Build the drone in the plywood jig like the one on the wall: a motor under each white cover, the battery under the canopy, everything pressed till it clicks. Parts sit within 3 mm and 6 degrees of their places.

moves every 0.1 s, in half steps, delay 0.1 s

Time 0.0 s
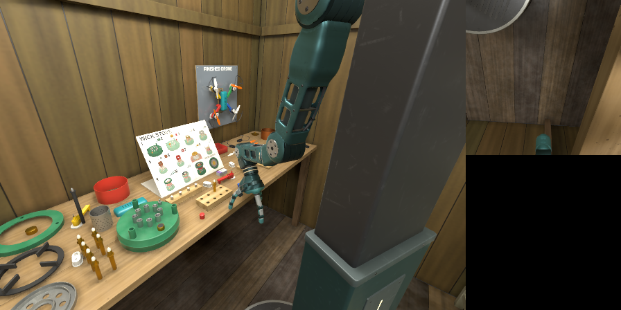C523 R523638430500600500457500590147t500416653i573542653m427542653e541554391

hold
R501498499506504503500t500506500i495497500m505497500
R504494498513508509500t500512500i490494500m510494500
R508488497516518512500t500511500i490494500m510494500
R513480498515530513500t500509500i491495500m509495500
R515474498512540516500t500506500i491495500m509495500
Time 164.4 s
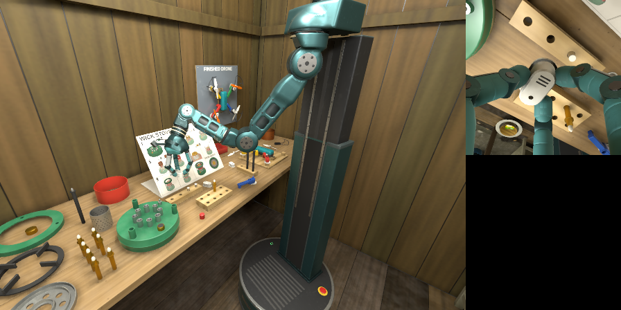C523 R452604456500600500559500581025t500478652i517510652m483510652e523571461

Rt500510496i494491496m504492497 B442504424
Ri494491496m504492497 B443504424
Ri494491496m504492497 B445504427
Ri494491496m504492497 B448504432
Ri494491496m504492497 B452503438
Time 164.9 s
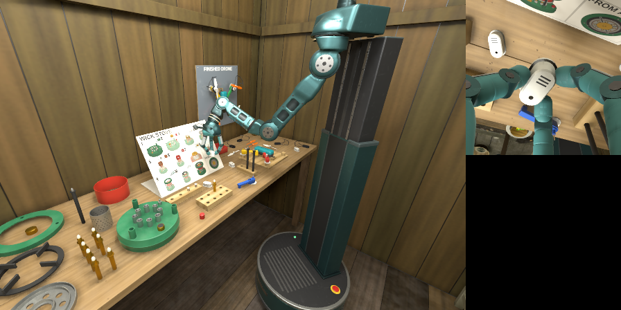C523 R484604507500600500579501561025t500478652i517510652m483510652e553571491

Ri494491496m504492497 B457503445
Ri494491496m504492497 B464502453
R497500496i494491496m504492497 B472502464
Ri494491496m504492497 B480501475
Ri494491496m504492497 B488501485
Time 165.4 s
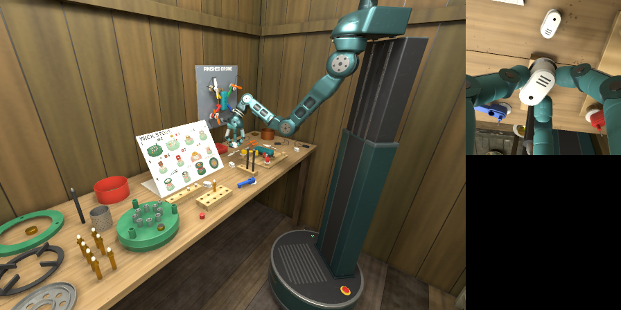C523 R509603531499600500588501547025t500478652i517510652m483510652e575571504

R493504495501500498500i494491496m504492497
Ri494491496m504492497
Ri494491496m504492497
R500500500i494491496m504492497
Ri494491496m504492497
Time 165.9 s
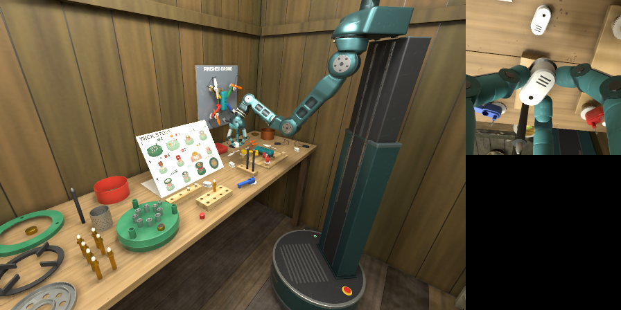C523 R510604532500600500589500546025t500478652i517510652m483510652e576571505

Ri494491496m504492497
Ri494491496m504492497
Ri494491496m504492497
Ri494491496m504492497
Ri494491496m504492497
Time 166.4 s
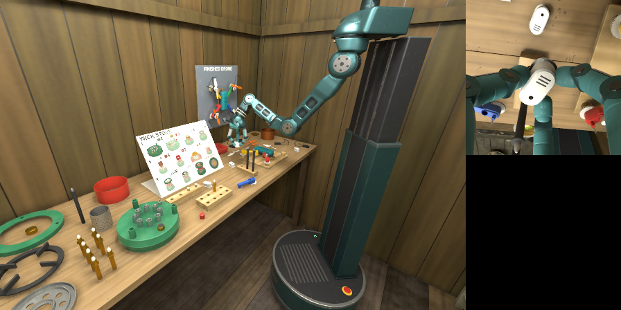C523 R510604532500600500589500546025t500478652i517510652m483510652e576571505

R500498500i494491496m504492497
R500488500i494491496m504492497e500490500
R500474500i494491496m504492497e500474500
R500460500i494491496m504492497e500462500
R500450500i494491496m504492497e497458501
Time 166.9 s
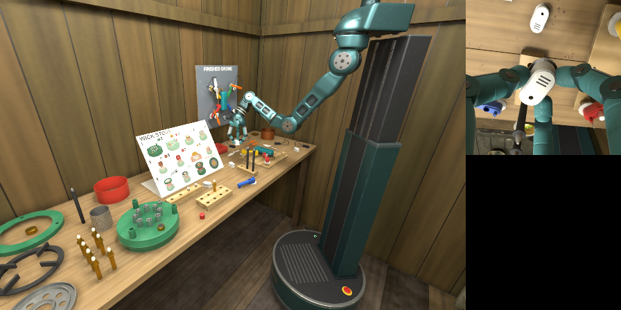C523 R510599532500600500589500546025t500478652i517510652m483510652e576566505

R500450500i494491496m504492497e497458501
R500458500i494491496m504492497e500460500
R500460500i494491496m504492497e500460500
R500464500i494491496m504492497e501460498
R500462500i494491496m504492497e501460498
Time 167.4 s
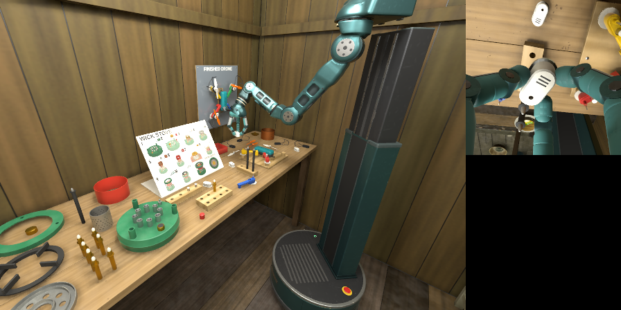C523 R510586532500600500589500546025t500478652i517510652m483510652e575555505

R500460500i494491496m504492497e500460500
R500464500i494491496m504492497e501462498
R500476500i494491496m504492497e503466497
Ri494491496m504492497e503482497
Ri494491496m504492498
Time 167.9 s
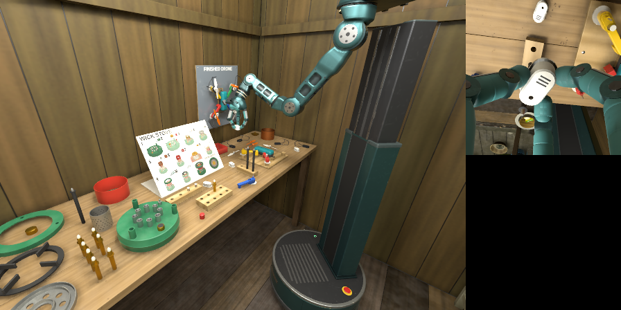C523 R510579532500600500589500546025t500478652i517510652m483510652e576545505

Ri494491496m504492498
R500496500i494491496m504492497
Ri494491496m504492497
R500500500500498500500i494491496m504492497
R496504505500488500500i494491496m504492497
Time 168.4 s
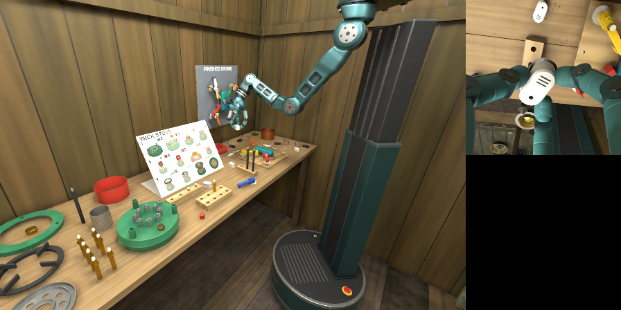C523 R510579532500600500588500547025t500478652i517510652m483510652e576546505

R492506510500476500500i494491496m504492497
R490508515500466500500i494491496m504492497
R488510521500458500500i494491496m504492497
R484512524501448503500i494491496m504492497
R484514524506442507500i494491496m504492497
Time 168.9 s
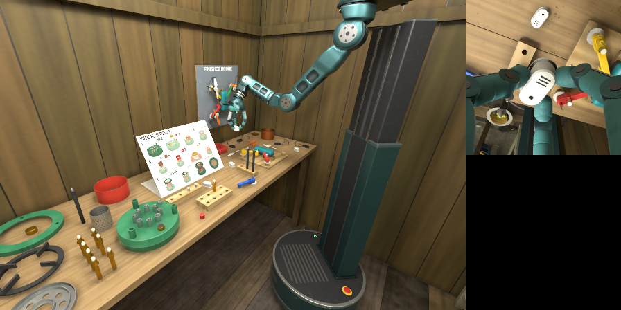C523 R507582537499600500567500574025t500478652i517510652m483510652e570540511

R486514525512444513500i494491496m504492497
R487514523516444519500i494491496m504492497
R489514522520444521500i494491496m504492497
R491514522524446520500i494491496m504492497
R491514522528446517500i494491496m504492497
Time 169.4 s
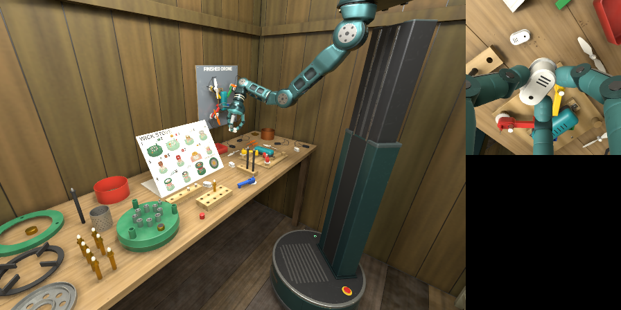C523 R503586544480597512520492598025t500478652i517510652m483510652e569538513

R491514522530446516500i494491496m504492497
R492516521533448515500i494491496m504492497
R495516519532450510500i494491496m504492497
R495514519529450498500i494491496m504492497
R494514521524450488500i494491496m504492497
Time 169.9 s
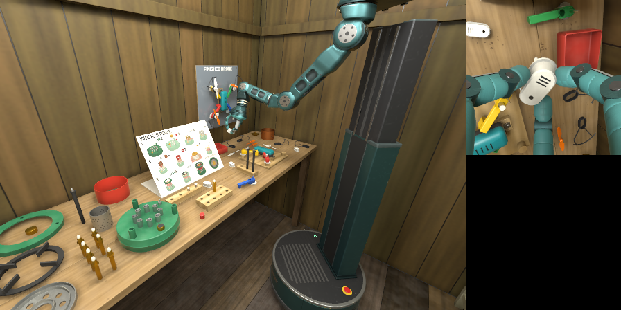C523 R501590550462589524474465590025t500478652i517510652m483510652e570539512

R494514521515450478500i494491496m504492497
R495512519508450469500i494491496m504492497
R495510518503456469500i494491496m504492497
R499510514503460475500i494491496m504492497
R504510512505458481500i494491496m504492497
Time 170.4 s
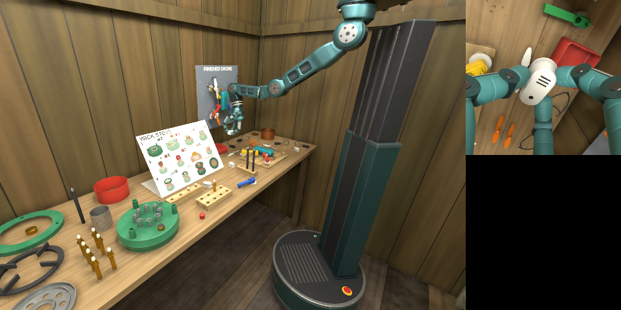C523 R500594555475595517431470566025t500478652i517510652m483510652e556522519

R506512511510450485500i494491496m504492497
R508514512513442488500i494491496m504492497
R509516514515440489500i494491496m504492497
R510518513515442489500i494491496m504492497
R513518511515442489500i494491496m504492497
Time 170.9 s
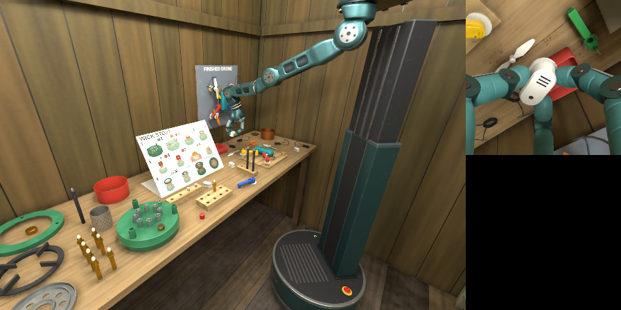C523 R503597559478596516405475517025t500478652i517510652m483510652e551515519

R515516510513440488500i494491496m504492497
R516516508510440485500i494491496m504492497
R517516507507442483500i494491496m504492497
R518516505504442480500i494491497m504492497
R518516505502442479500i494491497m504492497
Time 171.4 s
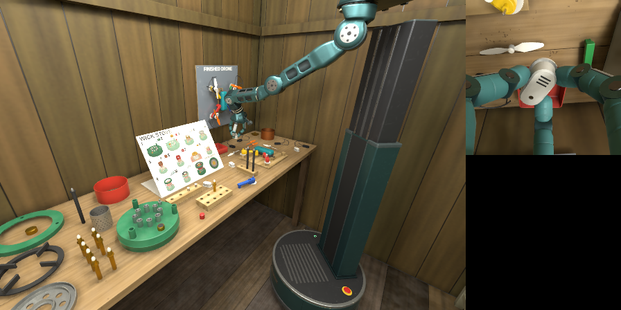C523 R507602561484598512409490461025t500478652i517510652m483510652e554523514

R519516505497442480500i494491496m504492497
R520516504493442480500i494491496m504492497
R523514502491442479500i494491496m504492497
R523516501493442484500i495491496m504492497
R524516499497440492500i495491496m504492497
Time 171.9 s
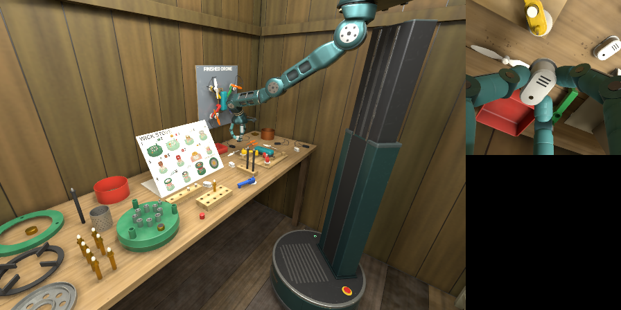C523 R513606562498600501443500418025t500478652i517510652m483510652e557528513

R529516498500440496500i495491496m504492497
R529516496501440498500i494491496m504492497
R527516496500442500500i494491496m504492497
R523514496500448500500i494491496m504492497
R519516496500458500500i494491496m504492497
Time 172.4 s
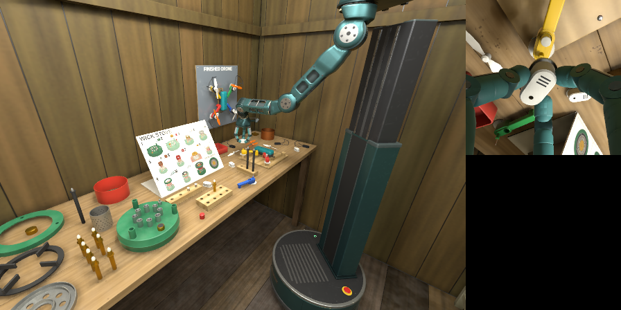C523 R521611561500600500494500400025t500478652i517510652m483510652e573544506

R516524498500468500500i494491496m504492497
R509524499499480502500i494491496m504492497
R504512500499492502500i494491496m504492497
R500502500500498500500i494491496m505492497
R500500500i494491496m505492497
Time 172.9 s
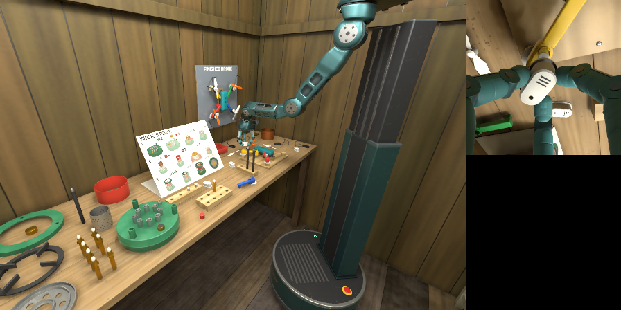C523 R523615561500600500511500401025t500478652i517510652m483510652e578547504

Ri494491496m504492497
R503508499501500503500i494491496m504492497
R506526500501500509500i494491496m504492497
R508534501503500510500i495491496m505492497
R504524501i495491496m505492497
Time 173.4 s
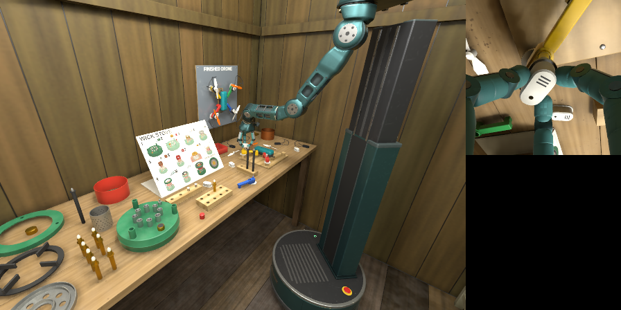C523 R524619561495600501511502401025t500478652i517510652m483510652e580548504

R500516500i494491496m505492497
R500520500i494491497m504492497
R500518500500498500500i494491497m504492497
Ri494491497m505492497
Ri495491496m505492497
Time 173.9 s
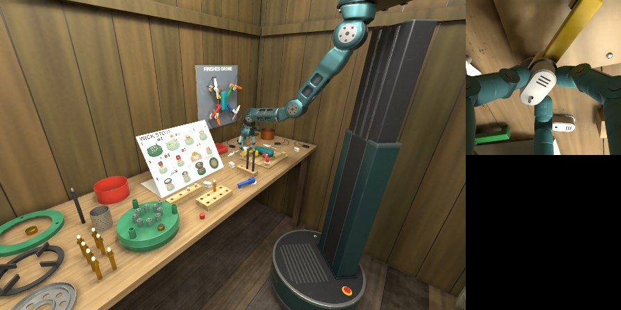C523 R524623561495600501512502401025t500478652i517510653m483510652e579548504

R501500498i494491496m504492497
Ri495491496m505492497
Rt500506498i497495498m503495498
Rt500501500i500499500m500499500
Rt500499500i501500500m499500500
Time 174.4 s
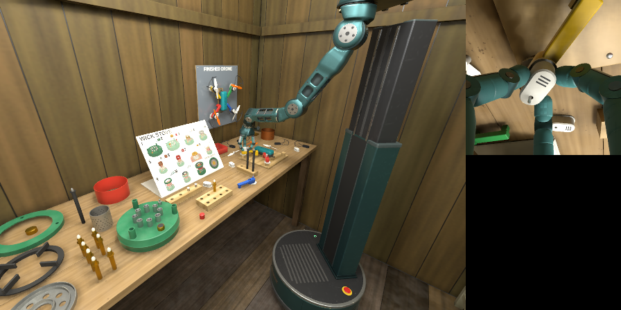C523 R524623561495600502512502401026t500477653i518510653m482510652e579548504

Rt500499500i501501500m498501500
Rt500498499i502501500m498501500
Rt500498499i502501500m498501500
Rt500493500i507504500m493504500
Rt500495500
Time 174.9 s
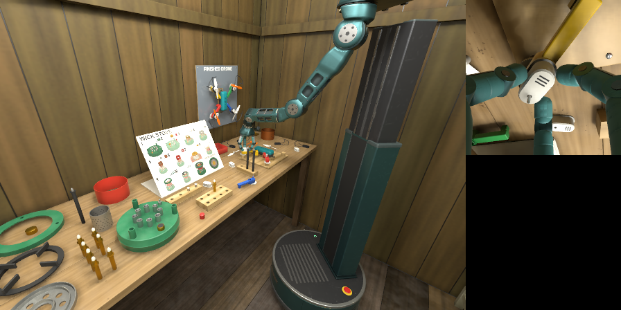C523 R524623561495600502512502401034t500472652i521512653m479512652e580548504

Rt500498500
hold
R500490500
R499470502
R497448501500504500500
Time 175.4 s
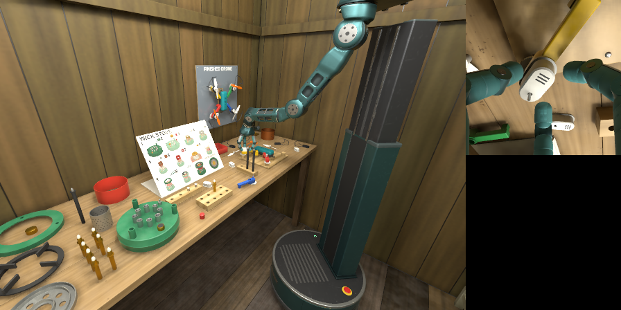C523 R524620561495600502512502401043t500470652i526515653m474515652e580548503

R494430500500508500500
R482416497500516500500
R467404496501530503500
R455404495503540508500
R447412492510546519500
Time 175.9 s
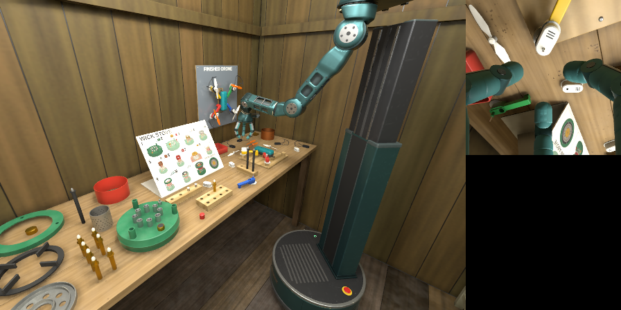C523 R517597560492600505490504401043t500470652i526515653m474515652e575546504

R447424488513550527500
R450434485512550530500
R451444483509550533500
R449450482503550536500
R450456479499548536500
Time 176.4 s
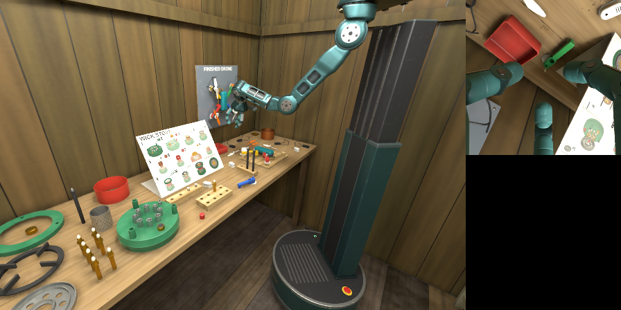C523 R502579557470592523444502417043t500470652i526515653m474515652e568542501

R454464476494546536500
R457468473491546539500
R460472470487544540500
R465476467484542541500
R469482464481540542500
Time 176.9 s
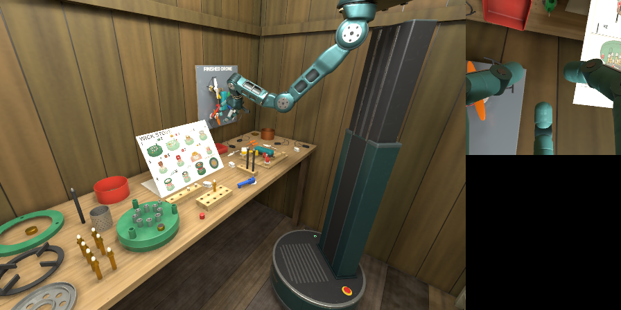C523 R490570549449580533419469449043t500470652i526515653m474515652e563540498

R475488460477538543500
R479490460473536543500
R484494457471534542500
R488498454469530542500
R494502450464530538500
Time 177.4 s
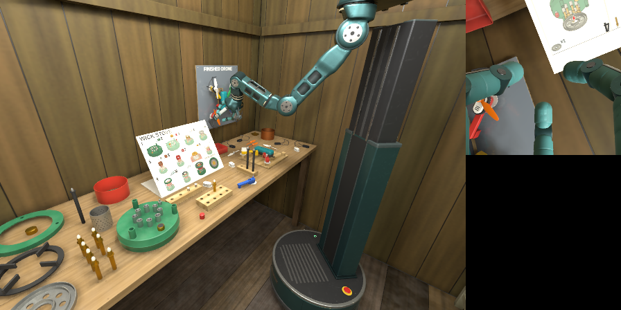C523 R484568537432564535429430489043t500470652i526515653m474515652e568544494

R501504449459530533500
R505508448455528528500
R510512446451526522500
R517516444449528516500
R524520445448528512500
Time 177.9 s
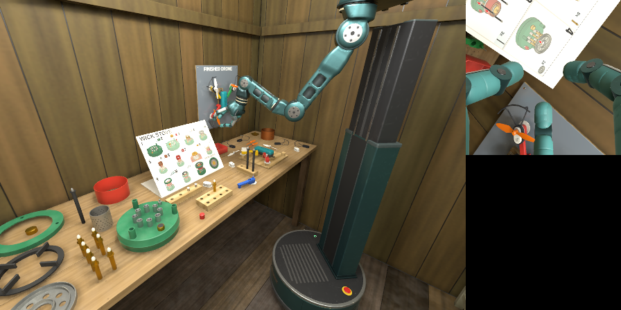C523 R486570522426561528452422540043t500470652i526515653m474515652e577550492

R528524444447528505500
R532526444447530499500
R538530446449532493500
R542534448451532487500
R546538449453534484500
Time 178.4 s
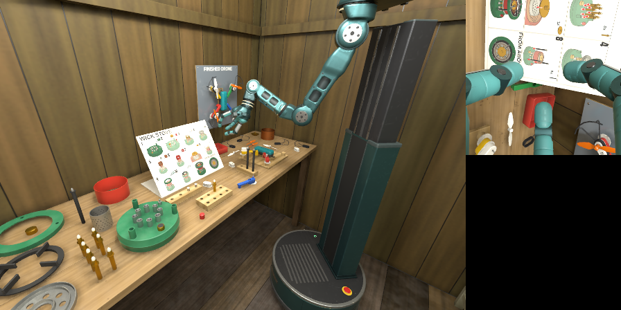C523 R496578506435574517470453583043t500470652i526515653m474515652e585554489

R549544452456536481500
R552548454459538478500
R557554453462540477500
R560560457465542474500
R561568459468544471500
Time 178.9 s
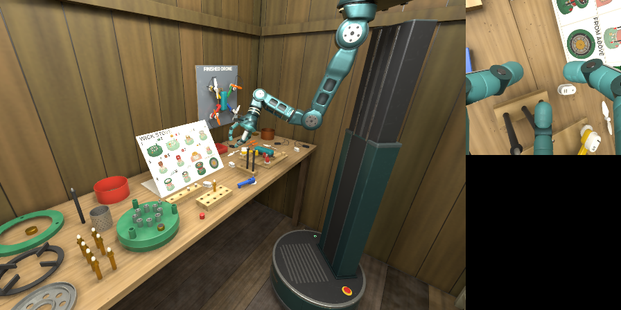C523 R512593493457590507500492600043t500470652i526515653m474515652e596557485

R559576463474544468500
R556586466481542465500
R549588472486536464500
R536582480491528469500
R524572488495518474500
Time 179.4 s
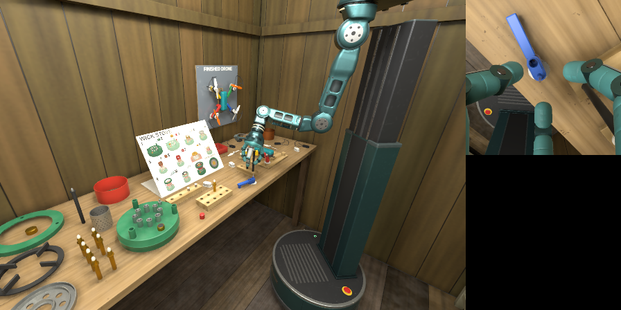C523 R527616485489599501536503593043t500470652i526515653m474515652e602559481

R513560494497510480500
R505542498499506485500
R502518501
R500504500
hold
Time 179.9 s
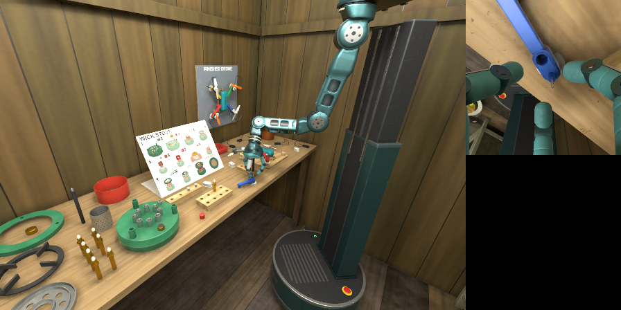C523 R529625484500600500541500591043t500470652i526515653m474515652e599558482

hold
R500512500
R500528500
R500536500500502500500
R500538500
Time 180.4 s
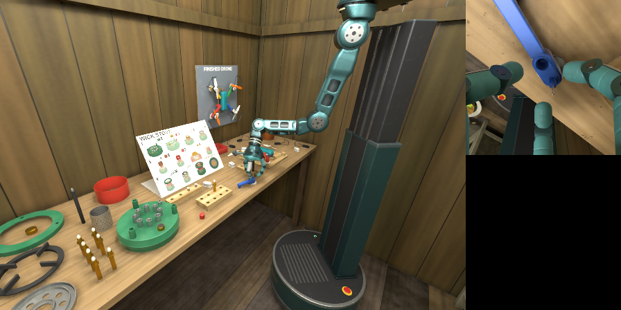C523 R529631484500600500541500591043t500470652i526515653m474515652e598558482

R500534500
R502526501
R502514501
R500504500
hold
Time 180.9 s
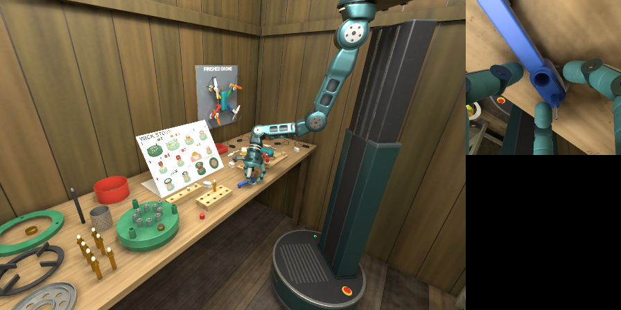C523 R529636484500600500541500591043t500470652i526515653m474515652e596557483

Rt500502500i497498500m502499500
Rt500504500i495497500m504498500
hold
Rt500504500i495497500m504498500
Rt500504500i495497500m504498500
Rt500504500i495497499m504498500
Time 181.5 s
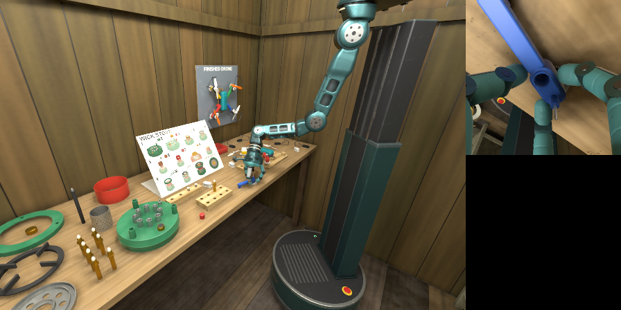C523 R529636484500600500541500591031t500476652i519511653m479512652e596557483

Rt500504500i495497499m504498500
Rt500501500i497498499m503499499
Rt500504498i492496497m507496497
Rt500507496i488493494m511494494
Rt500508497
Rt500507497i488493494
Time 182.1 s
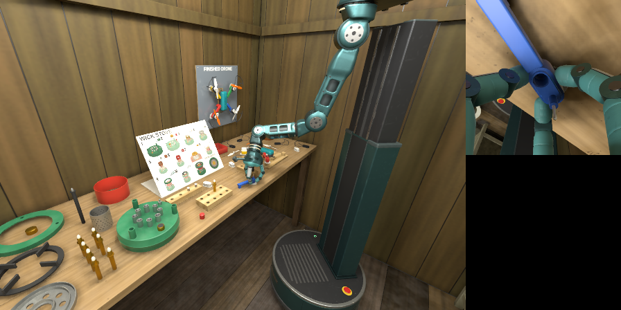C523 R529636484500600500541500591026t500478652i518510653m481511652e596557483

hold
hold
R497478501
R497454503
R493434508
R486422514500502500500
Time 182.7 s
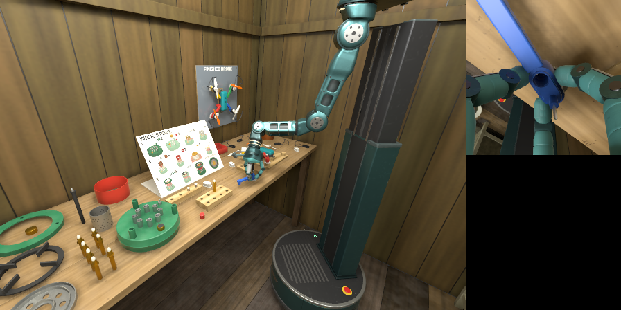C523 R528627485500600500541500591026t500478652i518510653m481511652e598558482

R475408527500504500500
R463402539498506499500
R454402551498506499500
R451406560500506500500
R451410571501508498500
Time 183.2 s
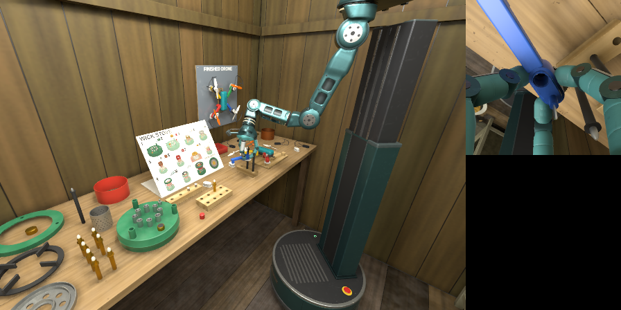C523 R518601496499600500546501589026t500478652i518510653m481511652e587554488

R454416579501508498500
R458424587500508500500
R462430593500508500500
R472436601500510500500
R480442606502510501500
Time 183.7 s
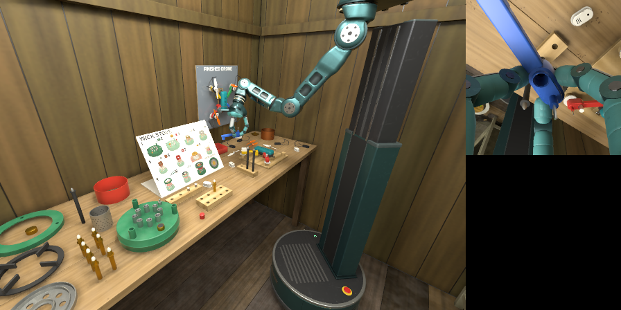C523 R507581521500600499553501585026t500478652i518510653m481511652e571543504

R493450611504510506500
R506456612508510512500
R523464612511512515500m509495496
R539470610514512518500
R556480605516512519500
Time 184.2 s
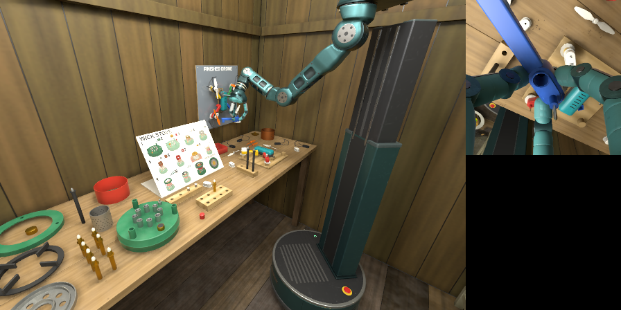C523 R510569552489599507562501579026t500478652i518510653m481511652e572536519

R572490597519512518500
R588500583520512514500
R597510570519512512500
R604522553518512509500
R610532538516514504500
